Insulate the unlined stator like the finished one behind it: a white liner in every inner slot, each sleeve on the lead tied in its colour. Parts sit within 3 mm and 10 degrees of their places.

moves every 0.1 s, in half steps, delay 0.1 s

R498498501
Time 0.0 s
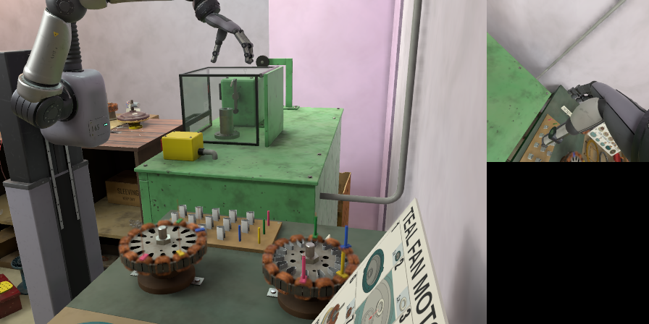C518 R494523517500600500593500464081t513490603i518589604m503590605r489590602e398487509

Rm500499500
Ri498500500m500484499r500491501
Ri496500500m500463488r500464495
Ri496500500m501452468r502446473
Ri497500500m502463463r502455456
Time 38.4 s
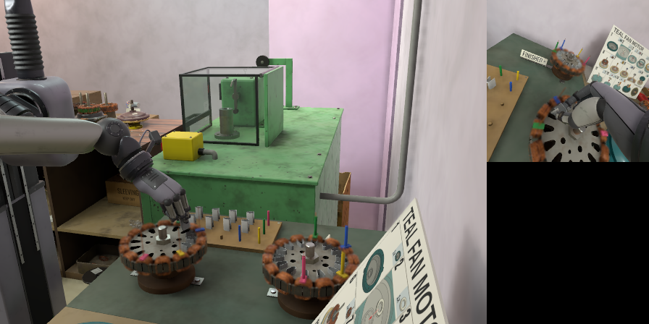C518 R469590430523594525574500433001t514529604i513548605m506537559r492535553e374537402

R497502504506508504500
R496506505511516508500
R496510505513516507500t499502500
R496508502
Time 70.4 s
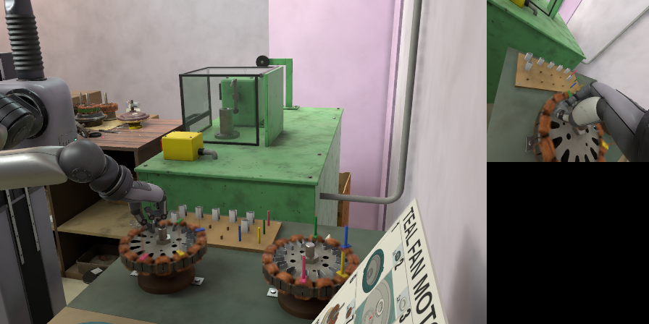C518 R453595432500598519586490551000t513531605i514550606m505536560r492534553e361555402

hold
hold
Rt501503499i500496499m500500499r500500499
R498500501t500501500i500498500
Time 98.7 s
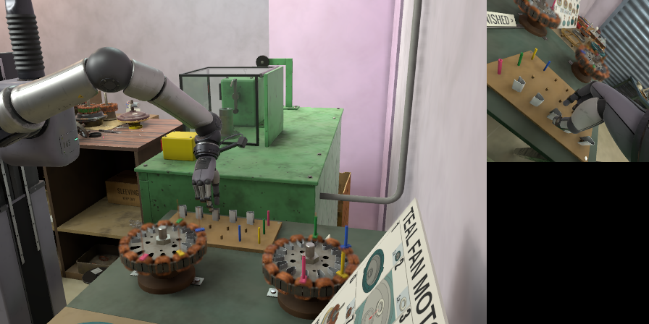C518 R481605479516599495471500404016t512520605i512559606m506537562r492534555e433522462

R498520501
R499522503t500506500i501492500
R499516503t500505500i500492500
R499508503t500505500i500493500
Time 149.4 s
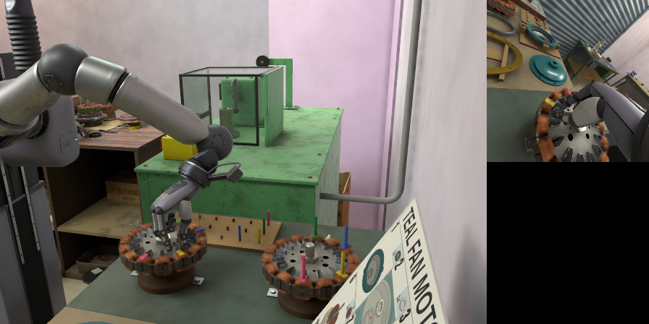C518 R467595413502597478412491453000t513530604i514547606m505537559r492534552e422519437

hold
hold
Rt500501500i500498499
R498500501t499500500i500499500
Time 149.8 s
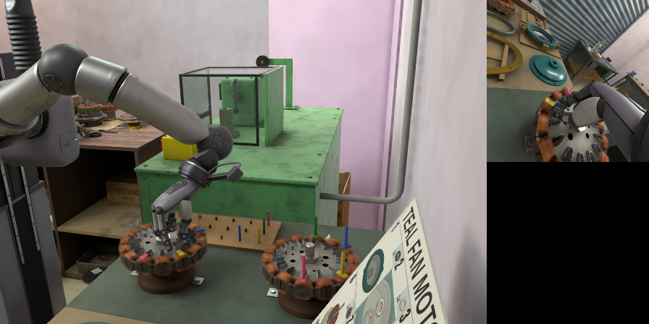C518 R467595413502597478412491453000t513530604i514547606m505537559r492534552e422519437

Rt500499500i500502500
Rt500497500i500503500
Rt501496500i500504500
Rt500491500i499509500m500500501r500500501
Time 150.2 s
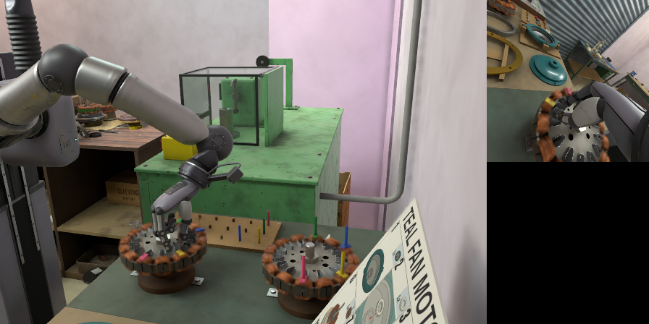C518 R467595413502597478412491453002t513528604i514549606m505537559r492534552e422519436

Rt500489500m500500502r500500502
R499496503t499488500
R500482504t499488500i499507500m500500502r500500502
R504462507t498487501i498508500
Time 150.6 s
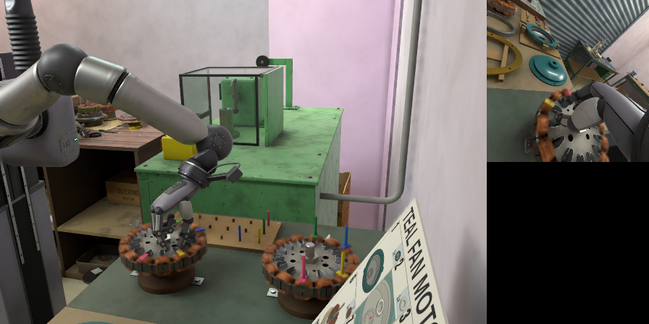C518 R467595413502597478412491453006t514526603i514552605m505537561r492534554e422519436

R514432522500496500500t498487501i498508500m500500501
R527414540500492500500t499495501i499502500
R548422572501480497500t500504500i500499500
R569444599503468496500t501507500i501497500
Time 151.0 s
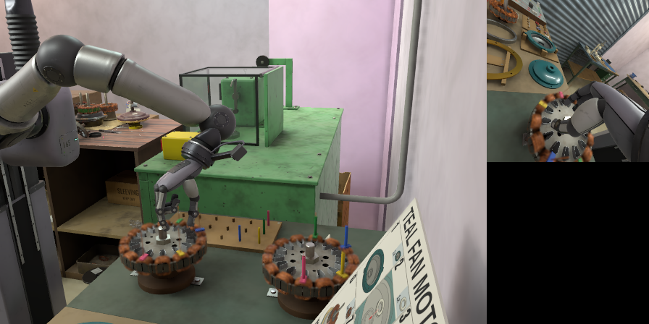C518 R470584417502598478414491450022t512514604i512560605m505537562r492534555e421516438

R582476620504456495500e534498575
R587502626507450496500t500504500
R584530619509448495500
R576552607509450495500
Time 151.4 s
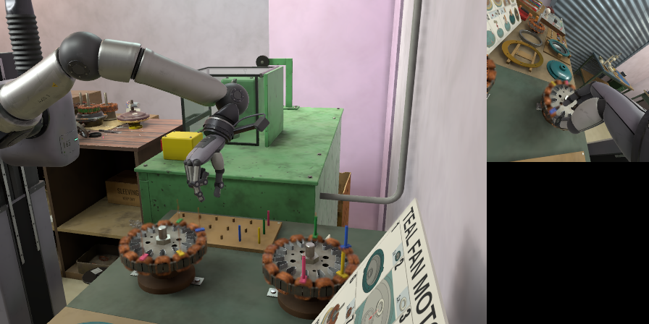C518 R486581439510598484432495427013t513521604i513557605m505537562r492534555e428516453

R559572584507456496500
R540584560505464497500
R523582535505474497500
R510572520504482498500
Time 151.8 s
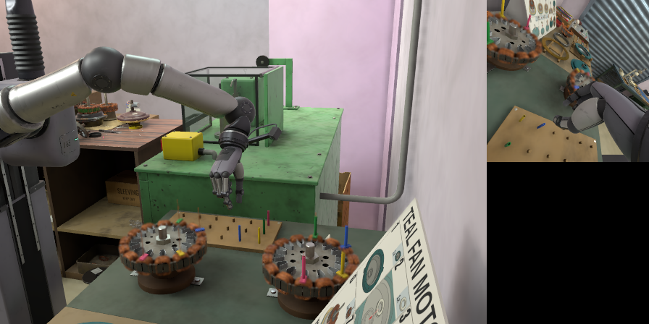C518 R495595451515598490450499413013t513522604i513557605m505537562r492534555e433524459

R503554510504490498500
R500536504502494499500
R498520501
hold
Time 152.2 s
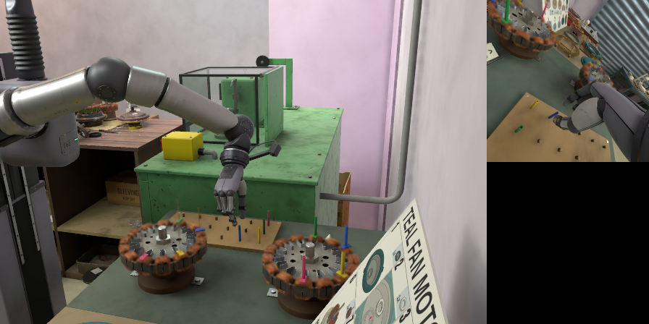C518 R496603452516598492454500411013t513522604i513557605m505537562r492534555e434527459

R498502501
hold
hold
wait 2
R498510501t500503500i500496500
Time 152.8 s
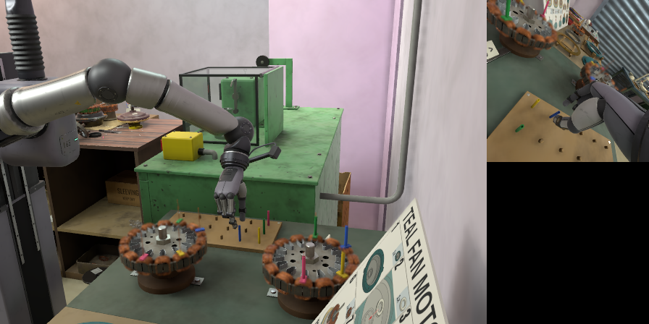C518 R496603452516598492454500411013t513522604i513557605m505537562r492534555e434527459

R499522503
R499526503t500503500i500496500
R499520503t500503500i500496500
Rt500503500i500496500
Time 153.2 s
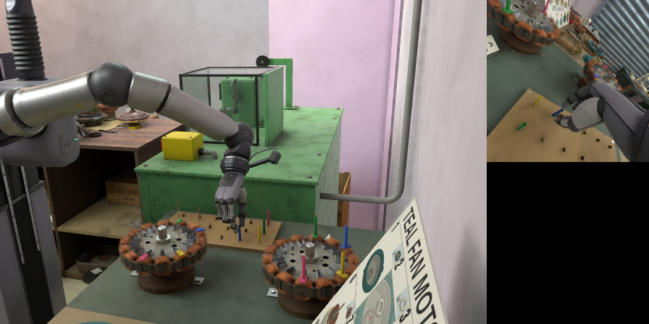C518 R496607452515599492454500411008t513524604i513553605m505537562r492534555e435529459

Rt500503500i500496500
Rt500503500i500495500
Rt500503500i501495500
Rt500503500i501495500
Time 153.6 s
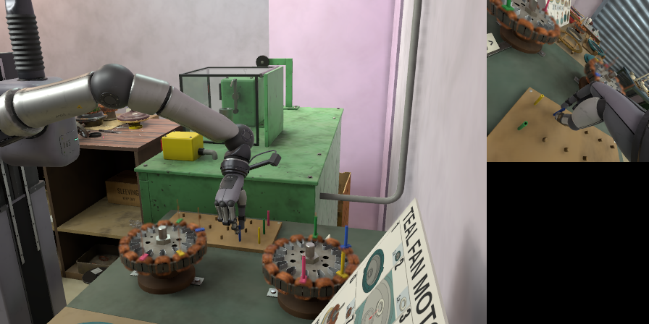C518 R496608452516598492454500411002t513528604i513548605m505537562r492534555e435530459

Rt500503500i501495500
R498492501t499504500i500496499
R498488501t499500500i500498499
R498488501
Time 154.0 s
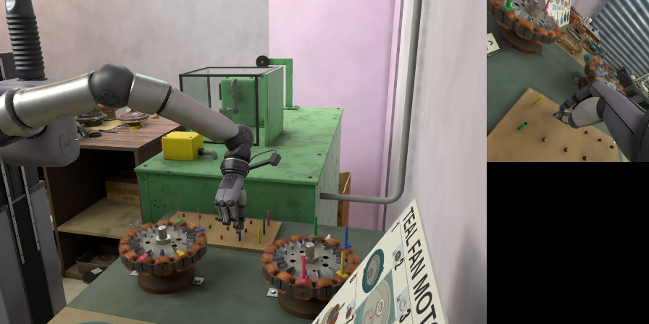C518 R496607452516598492454500411000t512530605i514545605m505537562r492534555e435530459

Rt501500500m500500499r500500499
hold
Rt501502499
Ri500499500
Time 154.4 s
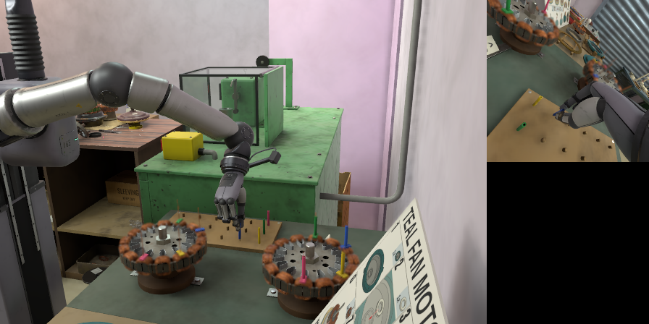C518 R496606452516598492454500411000t513529605i514545605m505537561r492534554e435529459

hold
hold
R498490501
R498480501
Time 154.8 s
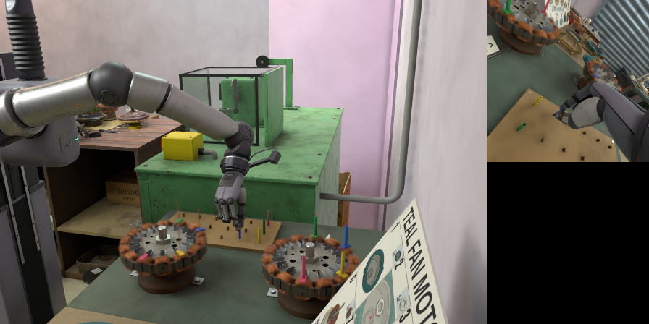C518 R496606452516598492454500411000t513530604i514545606m505537561r492534554e435529459

R498462501
R495446498
R484416486502500499500t500501500
R470390468504500498500e455418465
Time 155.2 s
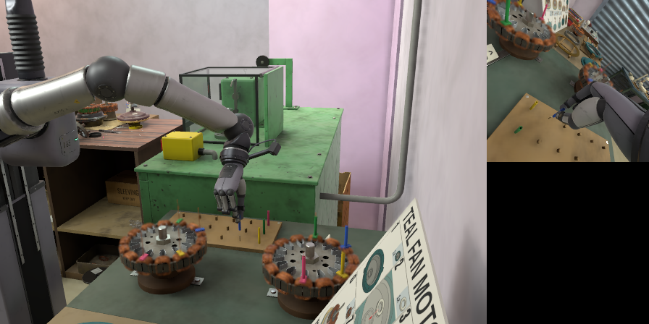C518 R496600452516598492454500411000t513530604i514545606m505537561r492534554e434526458

R452376442505500497500e433402444
R435380421505500497500
R428394413505500497500
R430414417
